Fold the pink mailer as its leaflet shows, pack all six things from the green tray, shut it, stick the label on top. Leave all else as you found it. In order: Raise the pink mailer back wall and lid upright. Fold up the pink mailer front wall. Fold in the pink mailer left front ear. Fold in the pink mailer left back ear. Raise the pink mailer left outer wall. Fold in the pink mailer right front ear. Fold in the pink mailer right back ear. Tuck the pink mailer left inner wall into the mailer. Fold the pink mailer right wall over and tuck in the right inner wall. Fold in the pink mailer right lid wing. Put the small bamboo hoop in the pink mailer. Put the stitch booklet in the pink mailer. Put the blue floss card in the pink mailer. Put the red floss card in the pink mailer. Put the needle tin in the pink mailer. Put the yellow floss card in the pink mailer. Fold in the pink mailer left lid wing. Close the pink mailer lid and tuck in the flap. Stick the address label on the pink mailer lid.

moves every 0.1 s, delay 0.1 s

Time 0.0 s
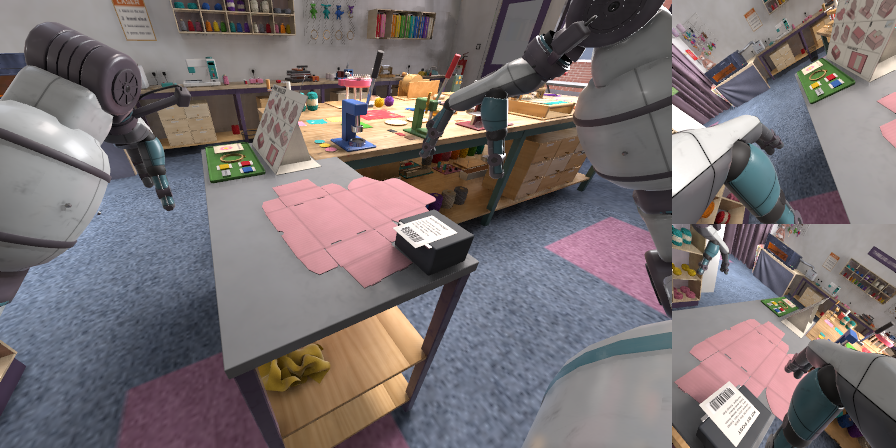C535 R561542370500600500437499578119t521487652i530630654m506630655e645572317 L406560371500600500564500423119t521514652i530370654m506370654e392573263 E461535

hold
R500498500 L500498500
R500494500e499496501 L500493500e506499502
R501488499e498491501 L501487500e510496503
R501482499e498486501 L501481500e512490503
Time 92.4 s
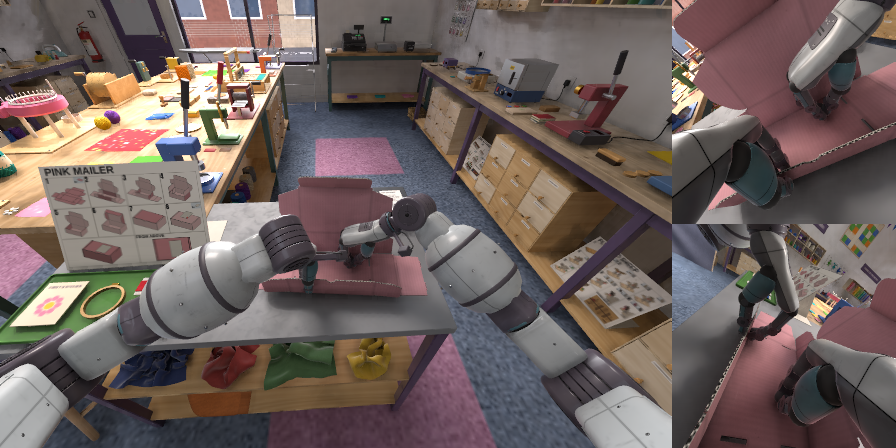C542 R513644371491600503405491531000t520555651i530564655m507561653e611624281 L482640348502599483510483402000t522452652i530434653m506430654e382614285 E500542

hold
hold
R500519500
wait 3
R500520500 Lt502492498i500504499m500504499
R500522500 Lt500499500i500501500m500501500
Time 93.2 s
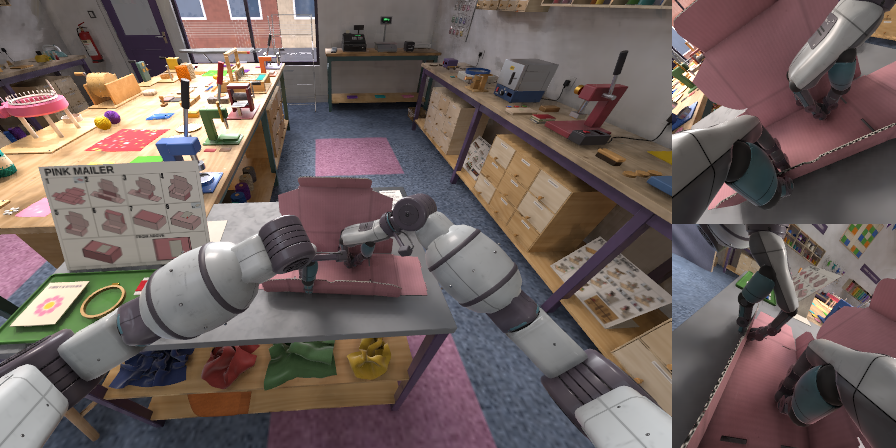C542 R513644371491600503405491531000t520556651i530564655m507561653e611624281 L482640348502599483510483402000t522452652i530434653m506430654e382614285 E500542

R500523500 Lt500501500i500499500m500499500
R500524500 L500502503
R500525500 Lt500500499i500499500m500499500
L500502504500500500500i500499500m500498500
Lt501503500i500495500m500495500
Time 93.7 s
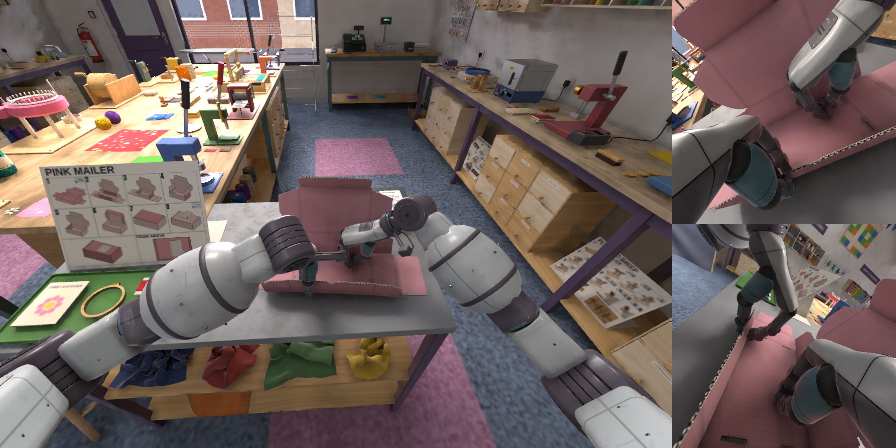C542 R513644372491600503405490531000t520556651i530564655m507561653e611624281 L482640348502598483510483402004t522455652i530432653m506428654e382614286 E500542

Lt500510501i500489501m500491501
Lt500516501i500486501m500489500
Lt500515501i500485501m500488500
Li500489500m500491500
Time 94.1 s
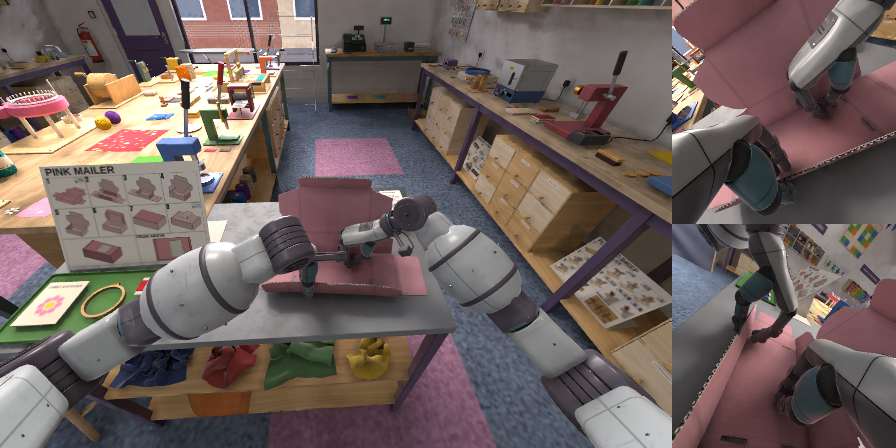C542 R513644372491600503405490531000t520556651i530564655m507561653e611624281 L482640348502599483510483402023t522464653i530422654m506419654e382614286 E500542

L500501503i500493501
Lt500502500
hold
Lm500499500
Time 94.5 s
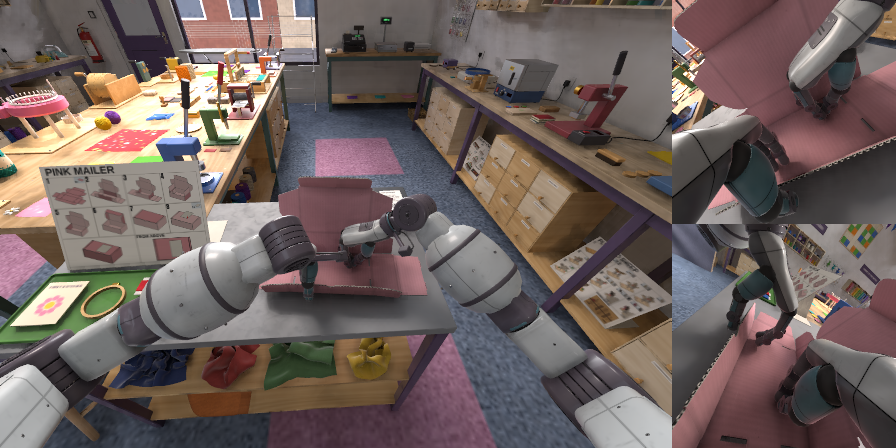C542 R513644372491600503405490531000t520556651i530564655m507561653e611624281 L482640348502599483510483402043t522474653i530410655m506411654e382614286 E500542

hold
L499497502501502500500
L498485499505507500500
L497473496510512500500
L496469495511514499500
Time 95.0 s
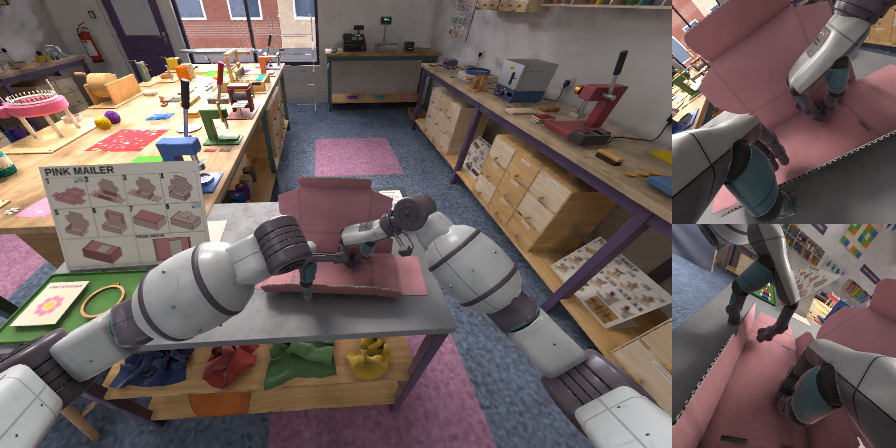C542 R513644372491600503405490531000t520556651i530564655m507561653e611624281 L481636347501599488504488401044t522474653i530410655m506410654e380613285 E500542

L494472495510515499500
L490479496509515500500e471479487
R500526500 L484487496507516501500
L478495497504517501500
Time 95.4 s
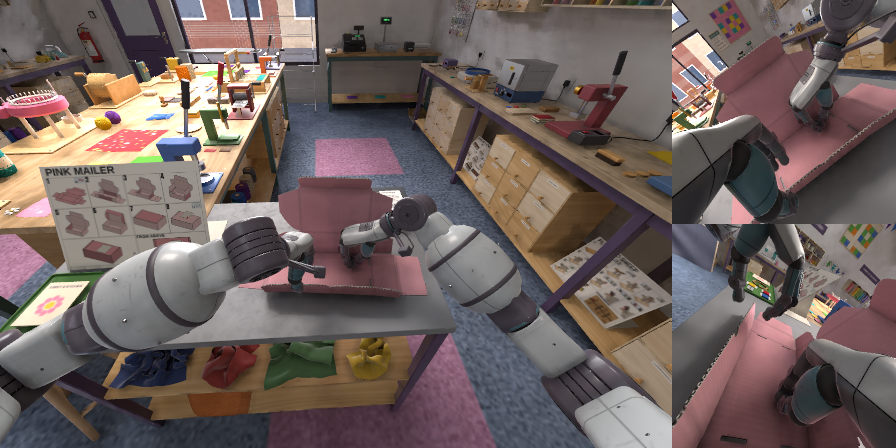C542 R513644372491600503405490531000t520556651i530564655m507561653e610624281 L478624345499600504482503402044t522474653i530410655m506410654e371606282 E500542

L473501497502518501500
L471504497501519501500
L470504497501518501500
L470504497502518502500
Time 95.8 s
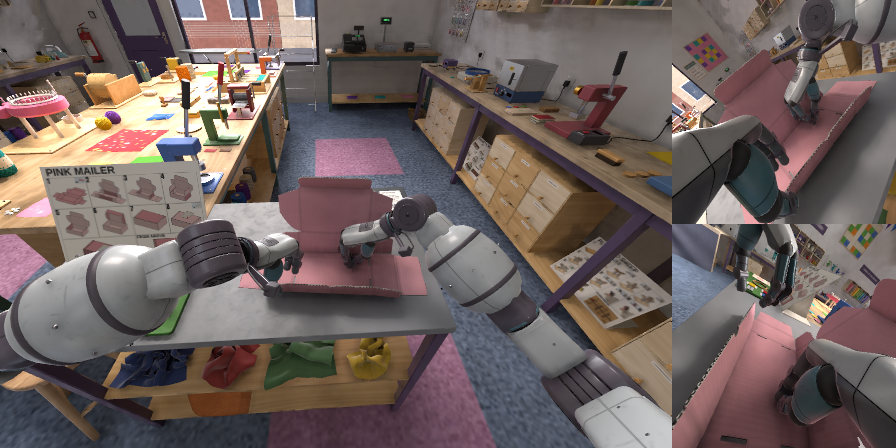C542 R513644372491600503405490531000t520556651i530564655m507561653e611624281 L468624342498600508457506410044t522474653i530410655m506410654e355595271 E500542

L470504497502518502500
L470504497502518501500
L470504497501518501500
L470504497501518502500
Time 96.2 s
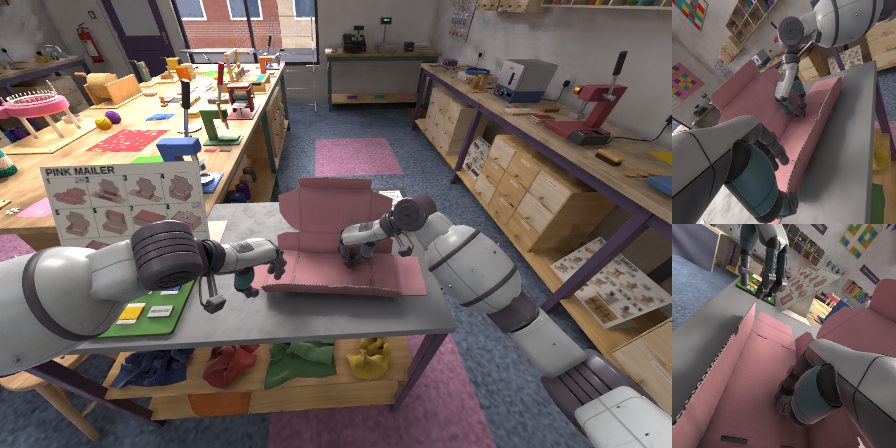C542 R513644372491600503405490531000t520556651i530564655m507561653e611624281 L456624339497599513435508424044t522474653i530410655m506410654e342582258 E500542

L470504498501518502500
L470504498502518502500
L469504498502518501500
L469505497501518502500
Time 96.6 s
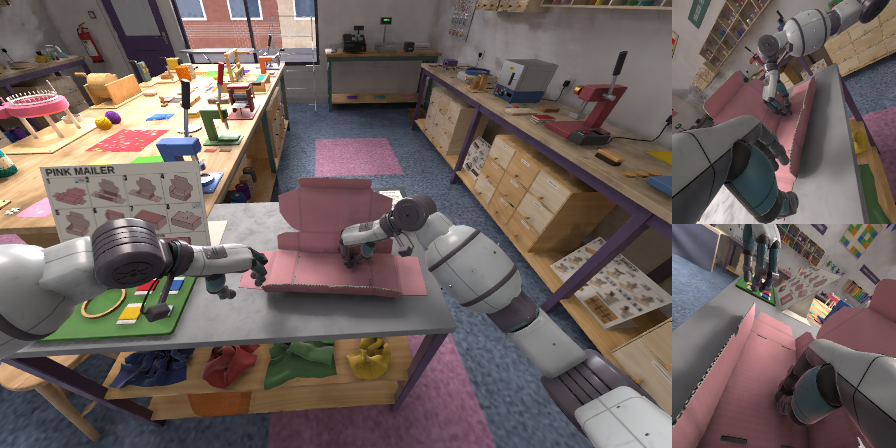C542 R513644372491600503405490531000t520556651i530564655m507561653e611624281 L444624337498598517417508444044t522474653i530410655m506410654e334568246 E500542

L474504498501515502500
L486503501500509501500
hold
hold
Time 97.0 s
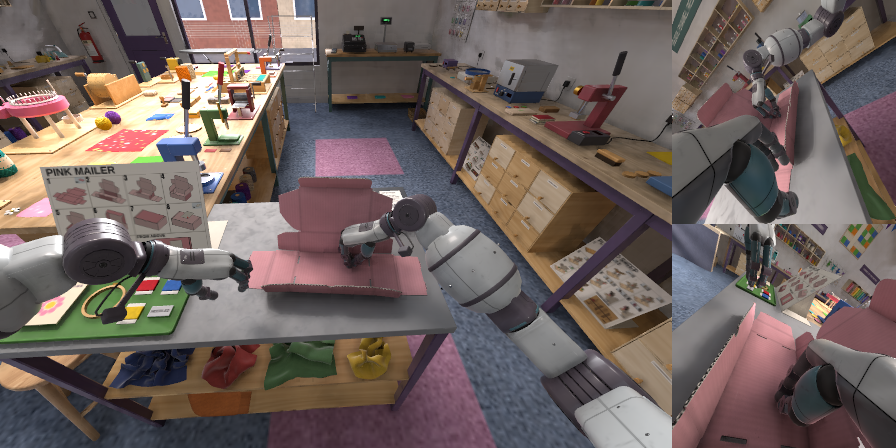C542 R513644372491600503405490531000t520556651i530564655m507561653e611624282 L435625335499598520409507460044t522474653i530410655m506410654e331560239 E500542

hold
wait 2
L499503505
L499503506
L500503506
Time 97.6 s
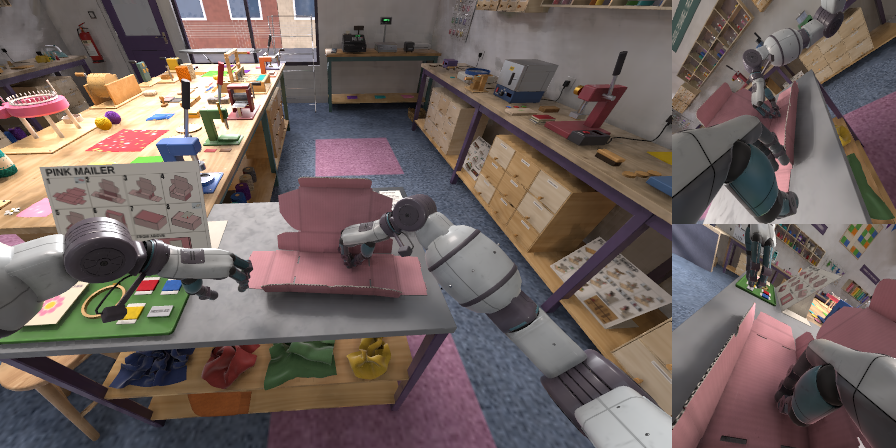C542 R513644372491600503405490531000t520556651i530564655m507561653e611624281 L435625335499598519409507460044t522474653i530410655m506410654e331560240 E500542

hold
hold
hold
Lt505498501i500495500m500499501
Lt535481498i501472499m500484504
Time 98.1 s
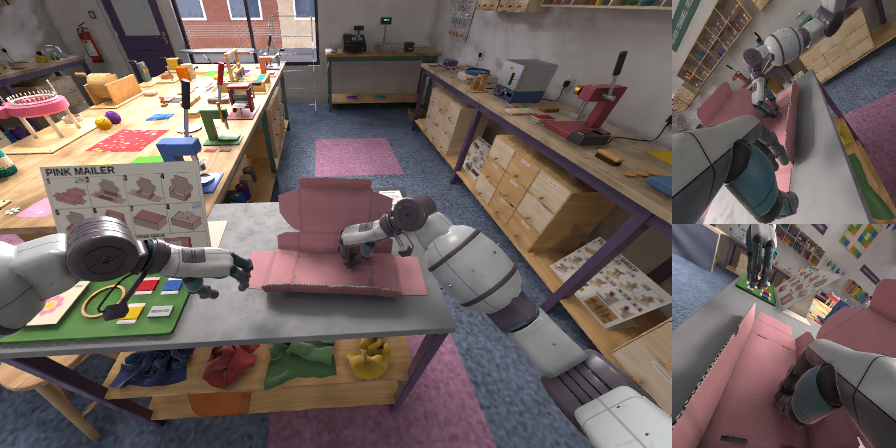C542 R513644372491600503405490531000t520556651i530564655m507561653e611624281 L435625336499598519409507460044t522474653i530410655m506410654e331561240 E500542

Lt559456483i504445490m499456503
Lt557433462i507427470m500420483
Lt524425447i506446469m501425471
Lt492440455i503474480m501452472
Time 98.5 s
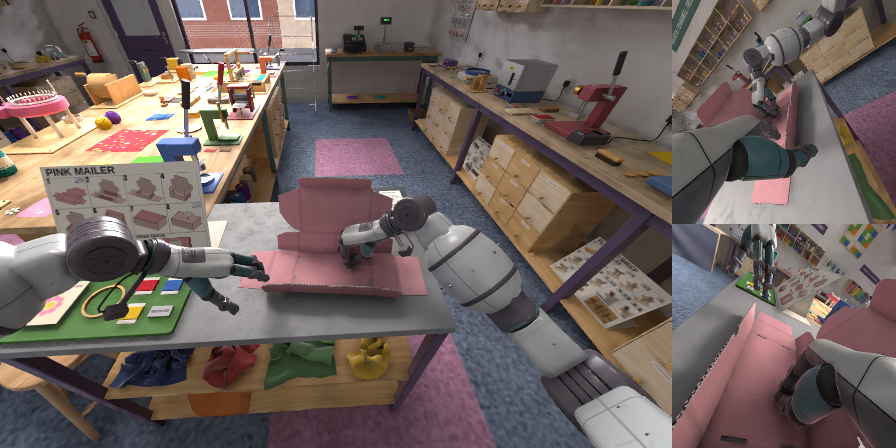C542 R513644372491600503405490531000t520556651i530564655m507561653e611624281 L435625336499598519409507460058t590420628i535341637m505343650e331560240 E500542

Lt484466474i501492492m501482485
Lt491489492i501499499m500497497
Lt495504507i501509508m500530520
Lt491514517i503518515m500599521
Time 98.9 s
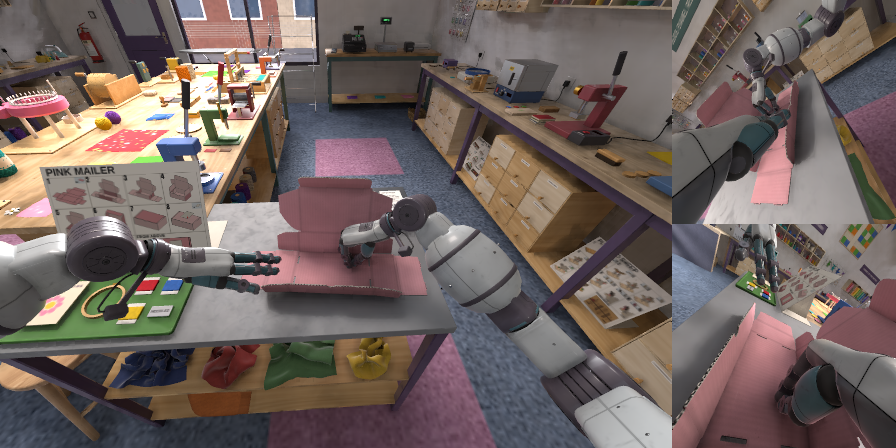C542 R513644372491600503405490531000t520556651i530564655m507561653e611624281 L435625336499598519409507460033t577375593i538327624m506315631e331560240 E500542

Lt480522521i502531522m501629472
Lt470522515i502525516m501594428
Lt477515508m501535435
Lt490505500i500508504
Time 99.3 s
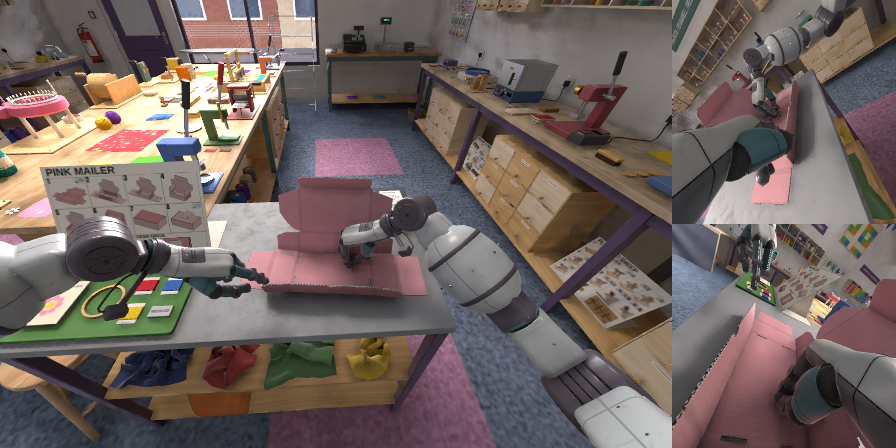C542 R513644372491600503405490531000t520556651i530564655m507561653e611624281 L435625336499598519409507460000t550398616i540358647m507450595e331560240 E500542

Lt498504501m500500493
hold
L500513504500503500500t500503501i500501500
L501533506500508500500t500501500
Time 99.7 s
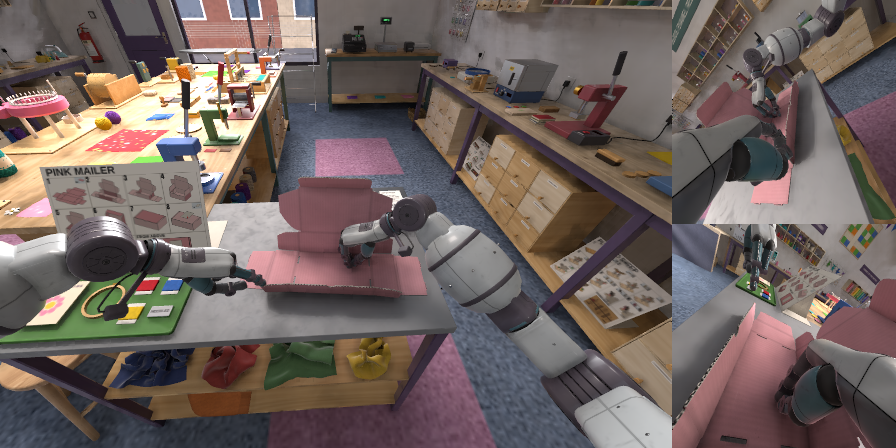C542 R513644372491600503405490531000t520556651i530564655m507561653e611624281 L435625336499598519409507460000t545403617i540364650m507450581e331560240 E500542

L501547510499510500500e507521513
L501546515499507499500
L499530524499505499500
L498512533498505500500
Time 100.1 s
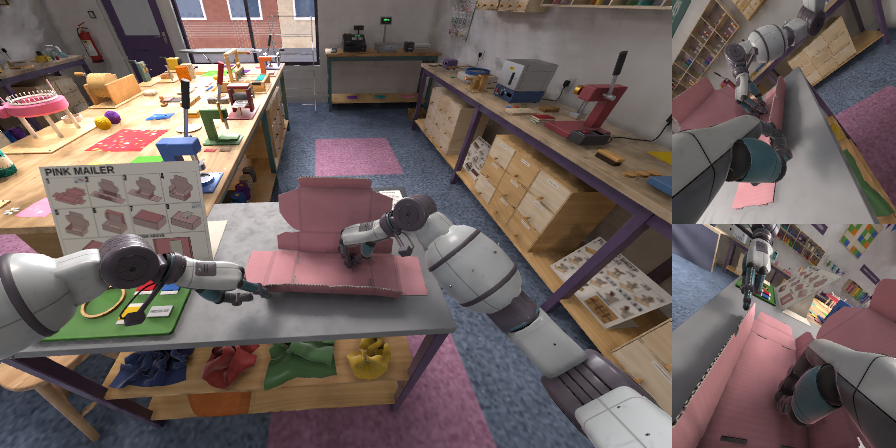C542 R513644372491600503405490531000t520556651i530564655m507561653e611624281 L436641340502598519405507470000t545404617i540364650m507450581e334567244 E500542

L500499541497507500500
L509496545496511500500
R500527500 L519497543495514500500
L528499538494516500500
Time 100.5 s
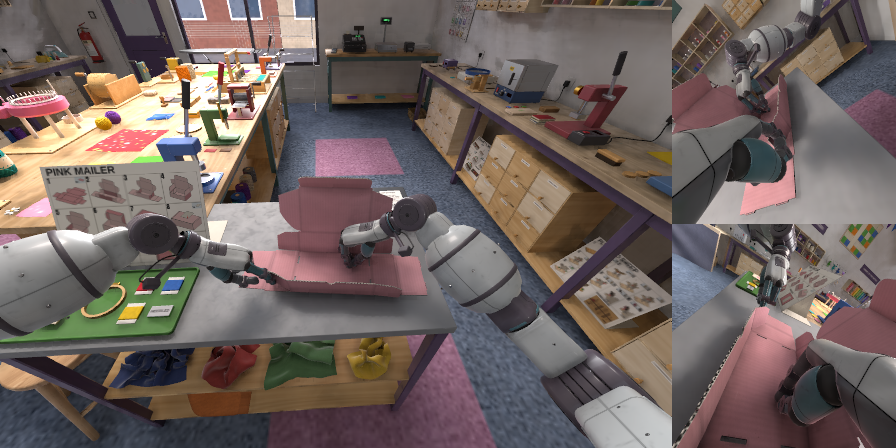C542 R513644372491600503405490531000t520556651i530564655m507561653e611624282 L438641355505599514402507483000t545404617i541365650m507450581e340577256 E500542

L535502529494516500500e535520551
L539505520494516500500e535516547
L538508509494516501500i499498499
L535511498494515501500
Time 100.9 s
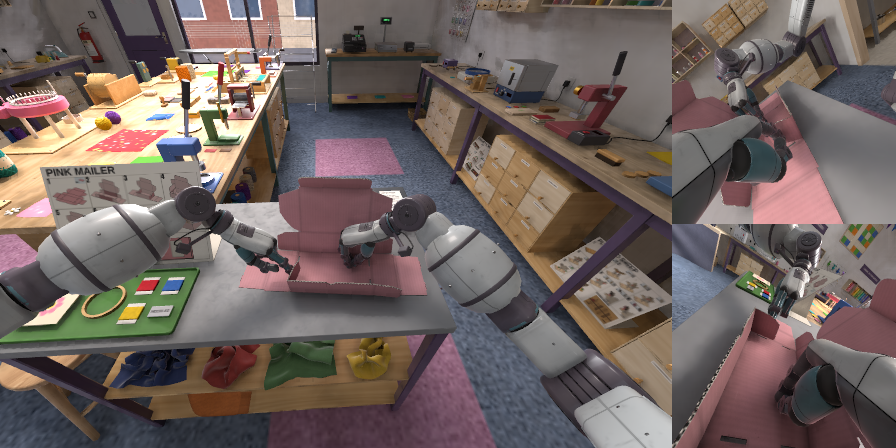C542 R513645372491600503405491531000t520556651i530564655m507561653e611624282 L452641364508600505400508506000t545404617i540365650m507450581e354587277 E500542

L525510495496511501500
L512507497498506501500
L494501504500498501500i501498500
L475495511503490500500
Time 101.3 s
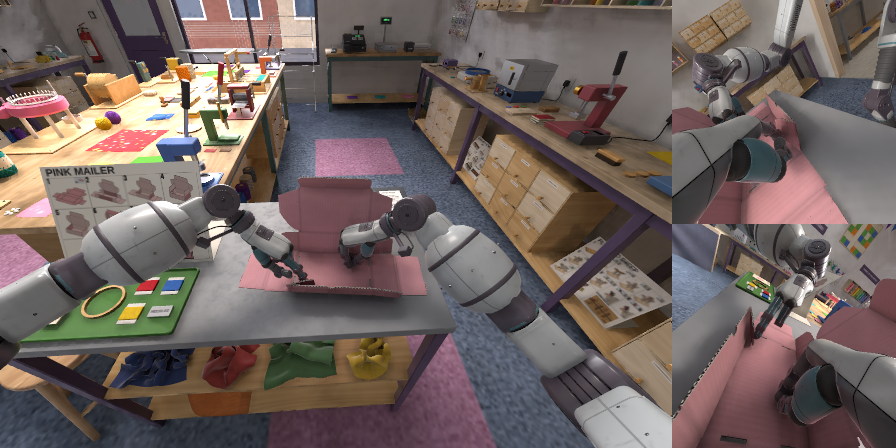C542 R513645372491600503405490531000t520556651i530564655m507561653e610624281 L460644362507600500402507519000t545404617i539364649m507450581e362591285 E500542

L461493512504486499500
L457495508503487499500i501501500e473485472
L464496507502487500500i500502500e476485475
L475495509502484500500e481486479
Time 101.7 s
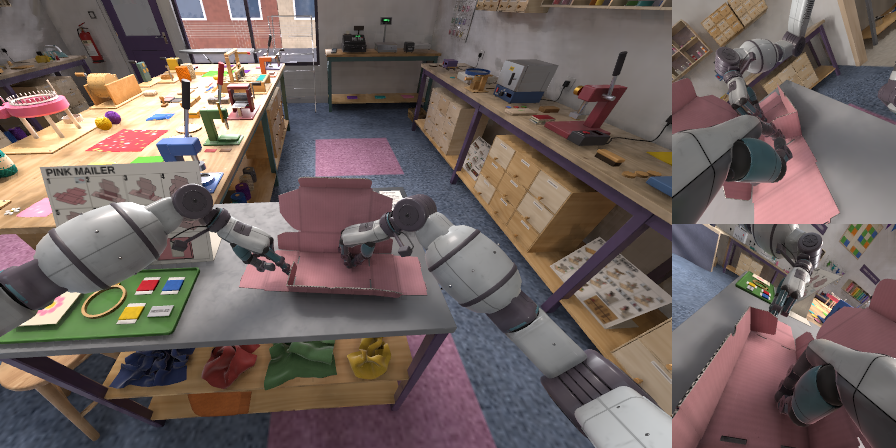C542 R513644372491600503405490531000t520556651i530564655m507561653e611624282 L445640365507600506400507502000t545404617i540363649m507450581e354586277 E500542

L483494511502482500500
L486492512503480500500
L488493511503480501500
L491492512503481501500
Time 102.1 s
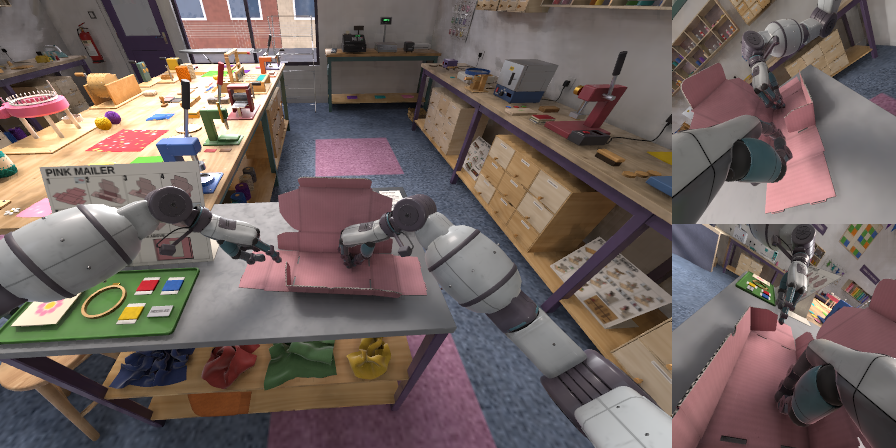C542 R513644372491600503405490531000t520556651i530564655m507561653e611624281 L438636368504599511403507475000t545404617i540364649m507450581e347581269 E500542

L494488522503485500500
L497482538
L499483540500498500500
L500493525
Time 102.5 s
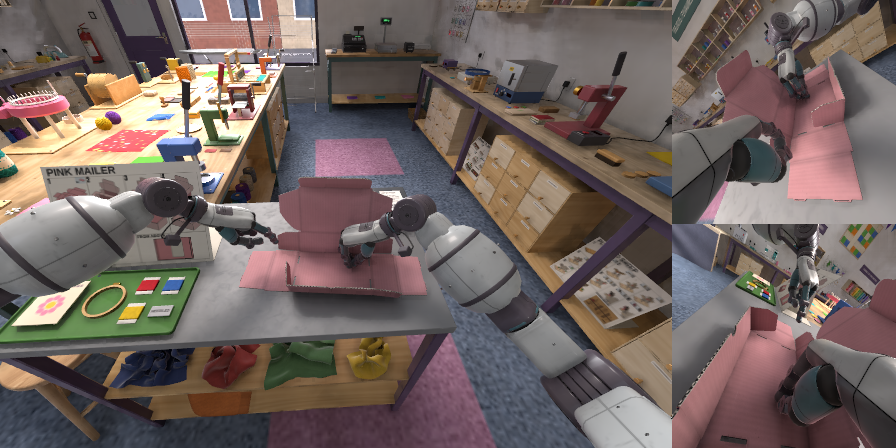C542 R513645372491600503405490531000t520556651i530564655m507561653e611624282 L435629378502599514409508459000t545404617i540364649m507450581e346579269 E500542

L500501509
hold
hold
L502503510503493502500
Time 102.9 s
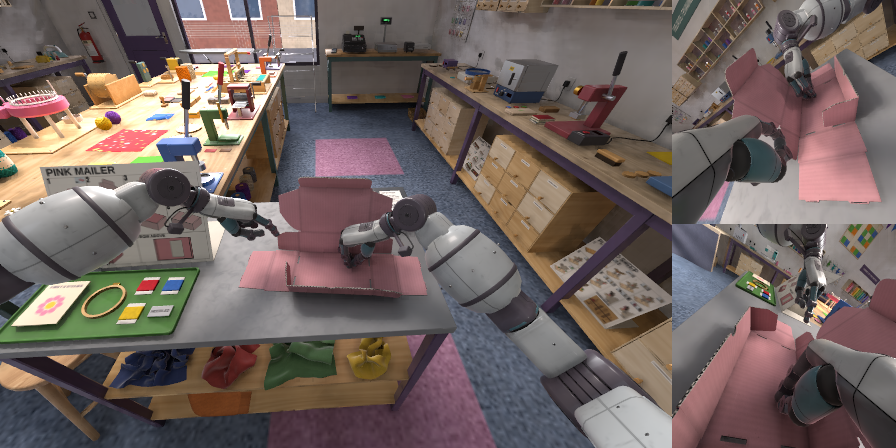C542 R513644372491600503405490531000t520556651i530564655m507561653e611624282 L435628381502599514409507459000t545404617i540364649m507450581e349580273 E500542

L505503517505486504500
L508503520507483505500
L509505519507484504500e504502506
L509515516506487503500
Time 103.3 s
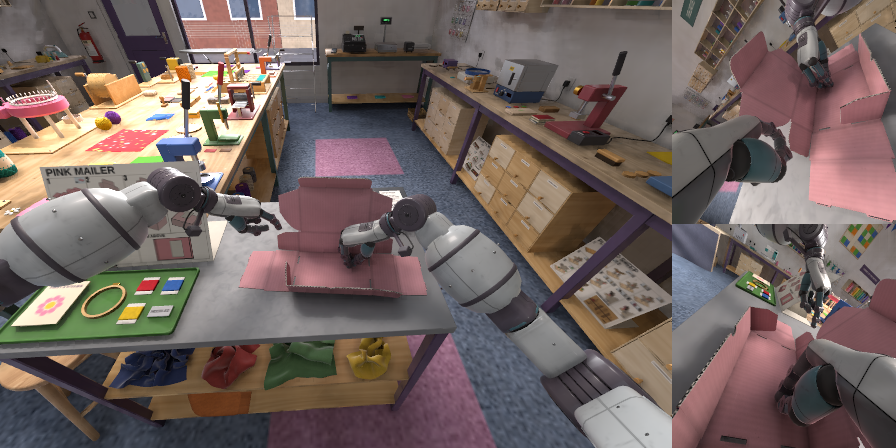C542 R513644372491600503405490531000t520556651i530564655m507561653e610624281 L437628387493598521418506444000t545404617i540364649m507450581e350580274 E500542

L510527511504490502500
L510540503502495502500
L508542496501498501500
L501528484500500500500
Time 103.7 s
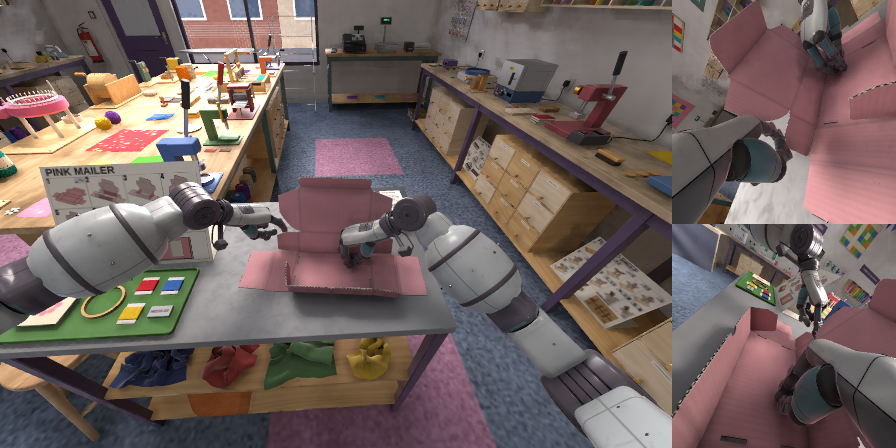C542 R513644372491600503405490531000t520556651i530564655m507561653e610624281 L441638389488596524424507435000t545404617i540364649m507450581e352585276 E500542

L495508474500502499500
L498499469499505500500i503502501
L506496472498506500500t499501501
L518495479497507499500
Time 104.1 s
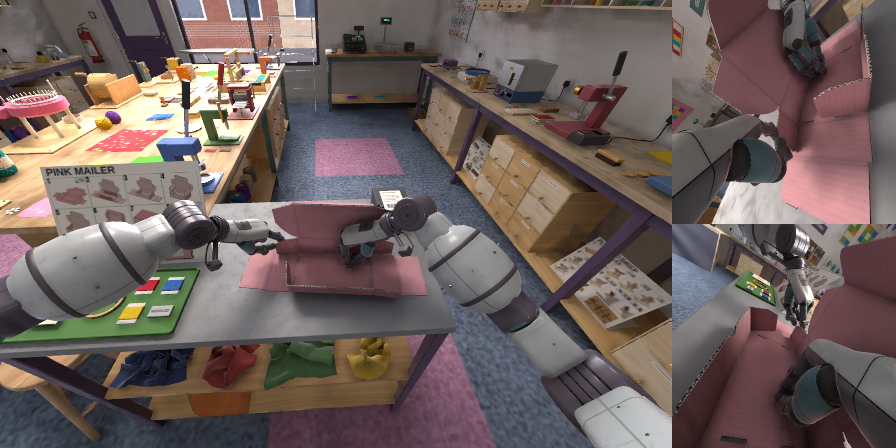C542 R513644372491600503405490531000t520556651i530564655m507561653e611624282 L441641378490596525422508437000t545404617i539364649m507450581e349585269 E500542

L526498486496508498500i502501501e502498506
L531502495496508498500e509503515
L534505504496508498500
L534511515496507498500
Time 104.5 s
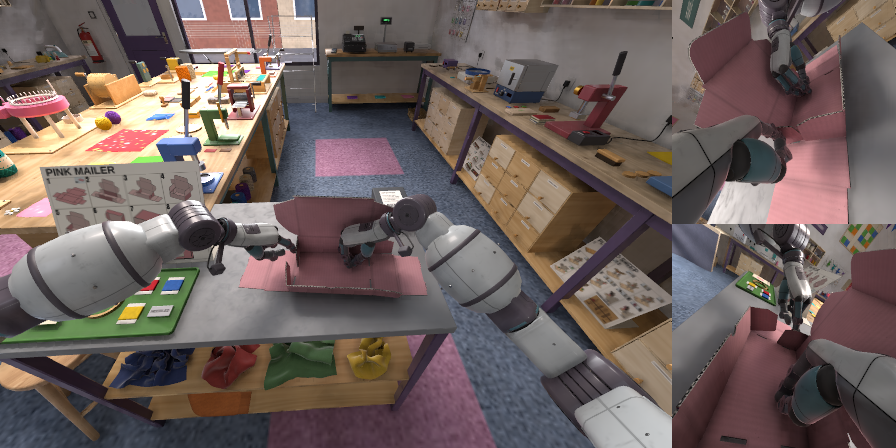C542 R513644372491600503405490531000t520556651i530564655m507561653e611624282 L451639372494597522417507445000t544405618i540366651m507450581e349584270 E500542

L529512523497506498500i501498499
L517510518498504499500i500498499
L504505507i500497499
L486498493501497501500i499497499
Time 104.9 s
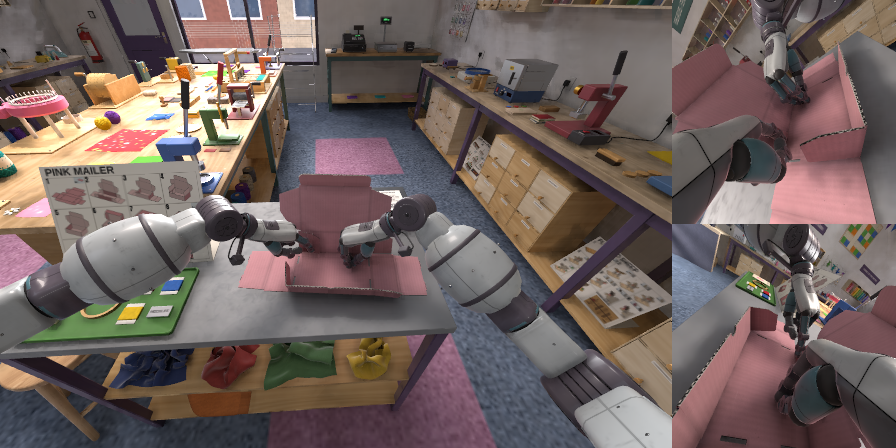C542 R513644372491600503405490531000t520556651i530564655m507561653e610624281 L461642377497598519413507451000t544405618i541365650m507450581e357589279 E500542

L472493484502495501500i499498499
L461494488502495501500i499498499
L457499496i499500500
L455505497i500501500
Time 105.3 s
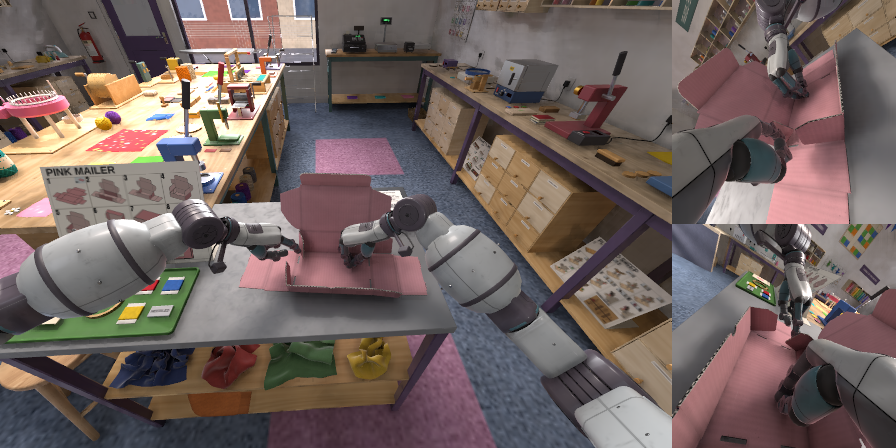C542 R513644372491600503405490531000t520556651i530564655m507561653e611624282 L449639372495598522416507447000t544405618i540362649m507450581e350585271 E500542

L453510493
L457508494497504501500i500501500
L464505498496508502500e490483490
L473502505494513502500t500500499e497488503
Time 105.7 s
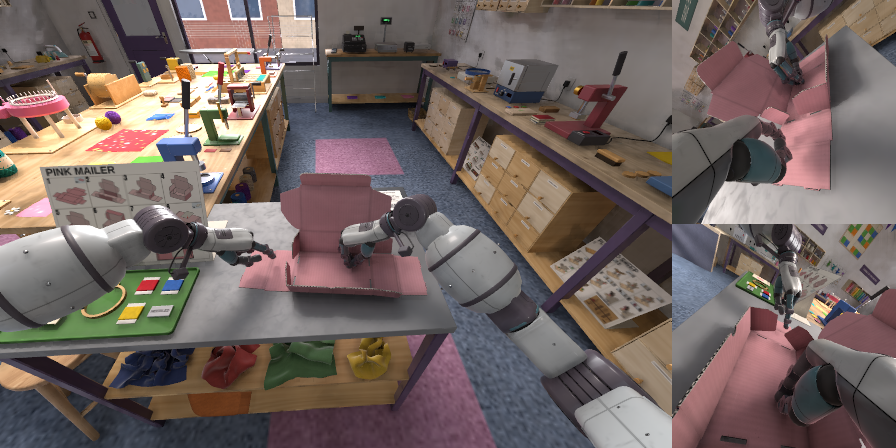C542 R513644372491600503405490531000t520556651i530564655m507561653e611624282 L431641369495598520414506450000t544405618i540364649m507450581e342578260 E500542

L477501509493515503500
L481500511492517503500
L482499510492517503500
L482500510492517503500
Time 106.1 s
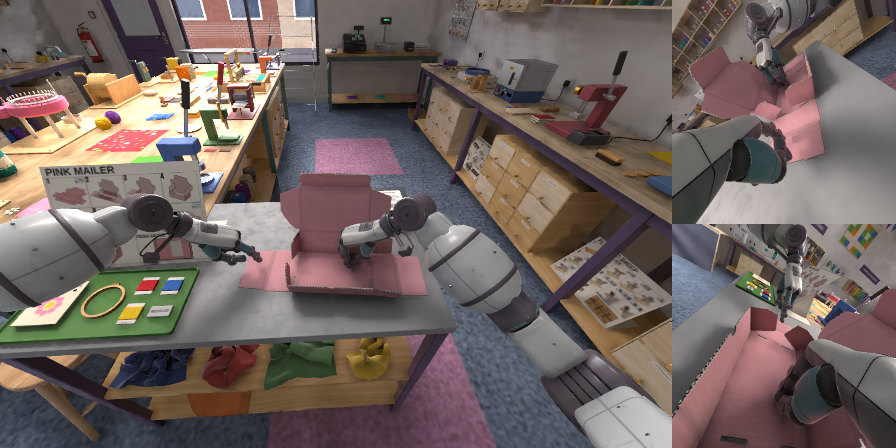C542 R513644372491600503405490531000t520556651i530564655m507561653e611624281 L422640370495599513405499469000t544405617i540364649m507450581e342574263 E500542

L483500510492517503500
L484501510492517503500
L485501511492517503500
L484505509493513503500
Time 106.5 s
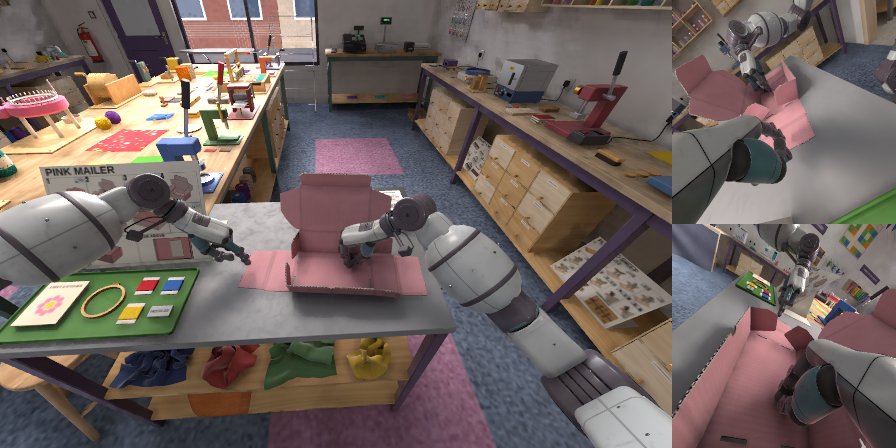C542 R513644372491600503405490531000t520556651i530564655m507561653e611624281 L414639372494600505400494494000t544405617i540364649m507450581e346576270 E500542

L485508508495509503500
L490508505
L496505504
hold
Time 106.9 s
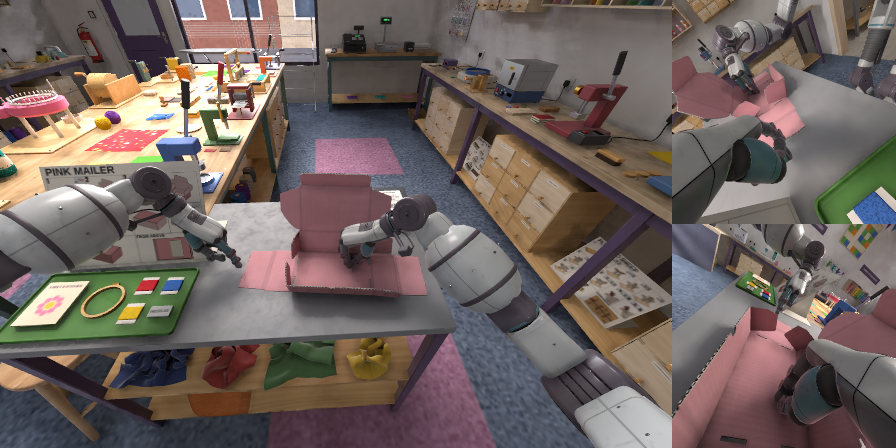C542 R513644372491600503405490531000t520556651i530564655m507561653e611624281 L409640373492600501400492505000t544405617i540364649m507450581e350577276 E500542

hold
hold
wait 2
L500504504
hold
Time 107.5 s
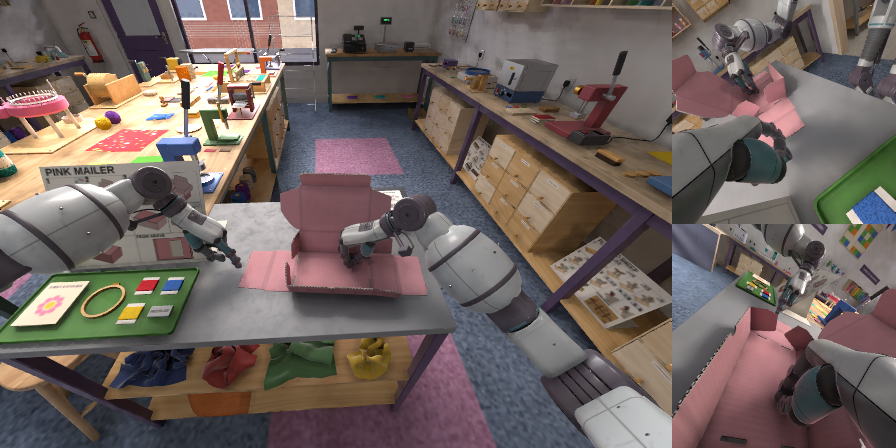C542 R513644372491600503405490531000t520556651i530564655m507561653e611624281 L409640373491600501401491505000t544405617i540364649m507450581e349577276 E500542

hold
hold
L501509503
L502514503
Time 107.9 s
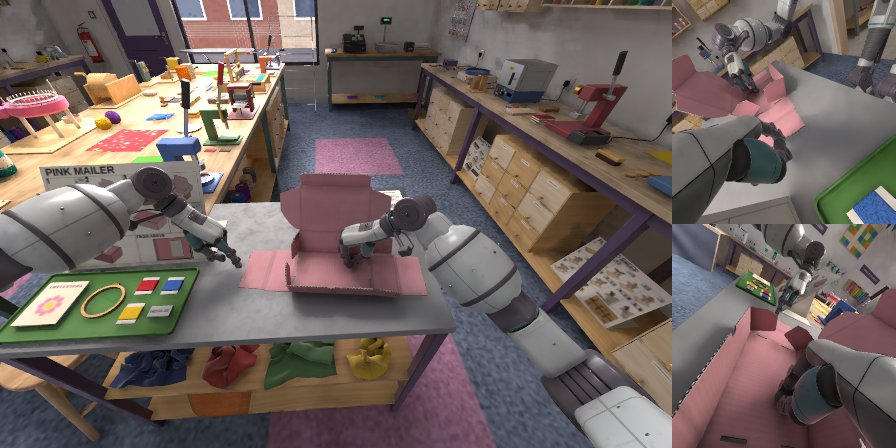C542 R513644372491600503405490531000t520556651i530564655m507561653e611624281 L409641373491600501401491505000t544405617i540364649m507450581e350577276 E500542

L502516503
L500512503
hold
hold
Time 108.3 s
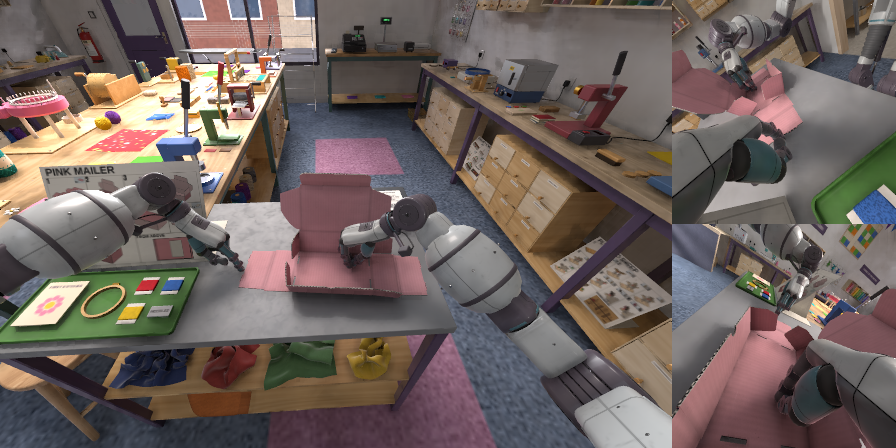C542 R513644372491600503405490531000t520556651i530564655m507561653e611624281 L409645373491600501400491505000t544405617i540363649m507450581e350579276 E500542

hold
L504504503500500501500e500497502
L507503503500500503500
L509502502500500504500
L510502502500500505500
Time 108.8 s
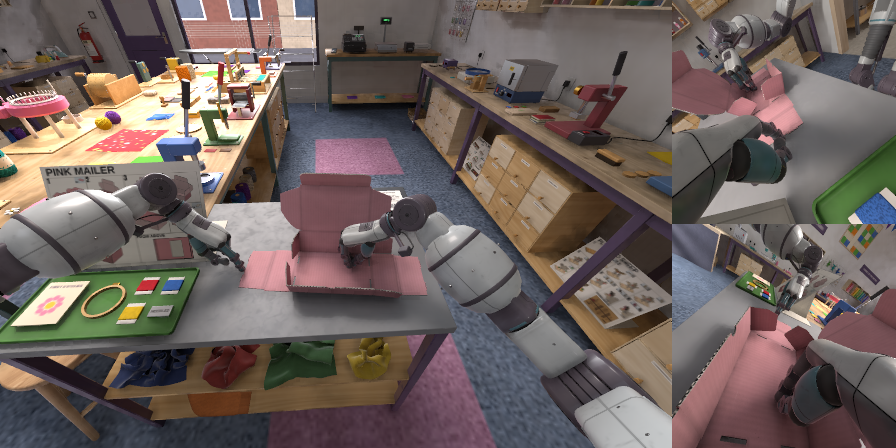C542 R513644372491600503405490531000t520556651i530564655m507561653e611624282 L411645373491600501401491505000t544405617i540364649m507450581e350578277 E500542

L510503503i500498500
L509505503
hold
L504507503i500492498
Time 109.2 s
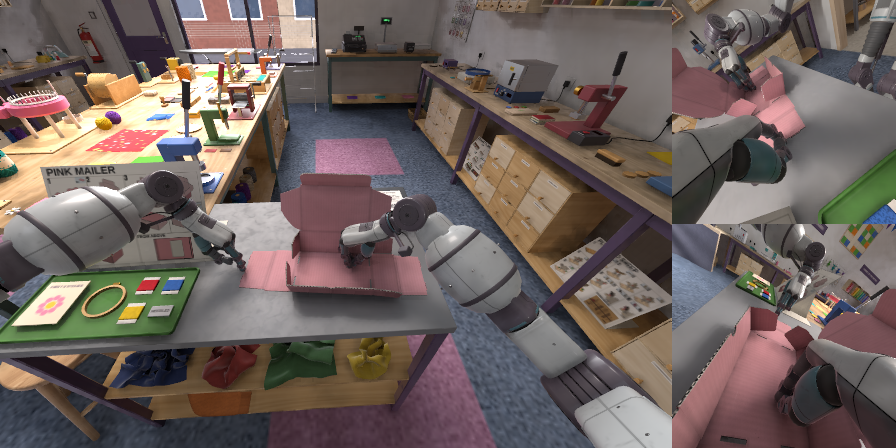C542 R513644372491600503405490531000t520556651i530564655m507561653e611624282 L413643373487599501401487505000t544405617i540373653m507450581e351578278 E500542

Li500490497
Li500489496
L503506503500500502500i501487496
L504503503i501486495
L505499503i501484494
L506495503500500501500i501483494
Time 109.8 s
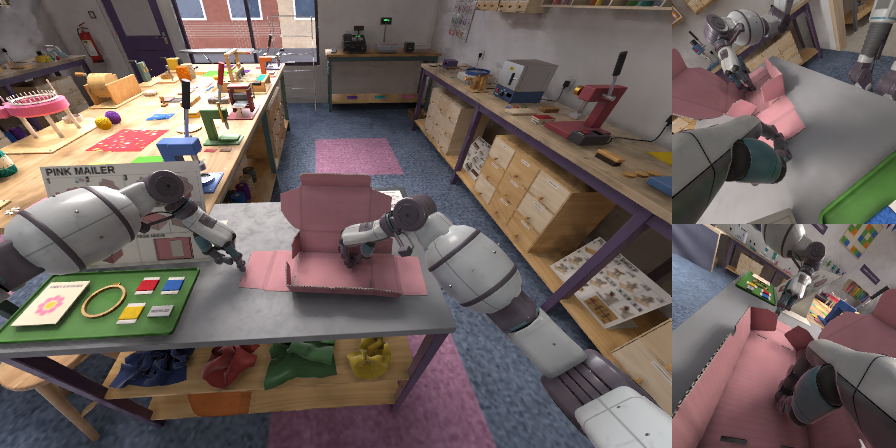C542 R513644372491600503405490531000t520556651i530564654m507561653e611624281 L414643373487599501401487505000t544405617i539374653m507450581e351578278 E500542

L507491503500500499500i501482493
L508491503499500496500i501481492
L509492503499500495500i501479492
L509495503499499495500i502479492
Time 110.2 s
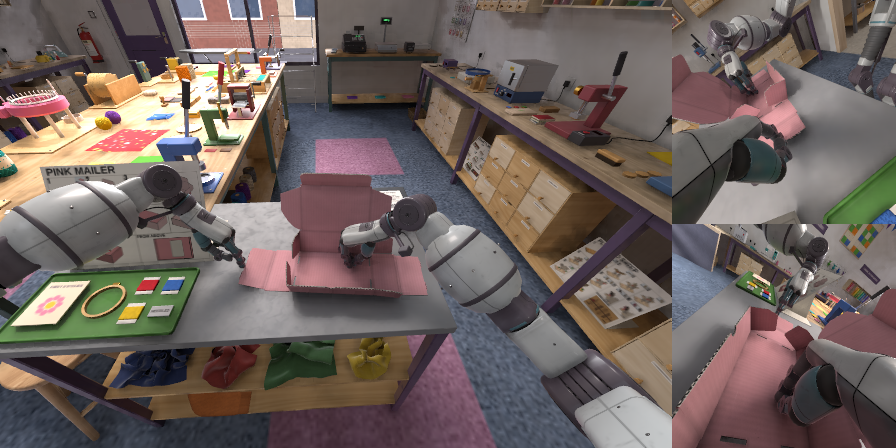C542 R513644372491600503405491531000t520556651i530564654m507561653e611624282 L415639373489599501401489506000t544405617i539374653m507450581e351577278 E500542

L509497503499499495500i502477491
Li502475489
L507503503500500498500i502474489
Li502473488
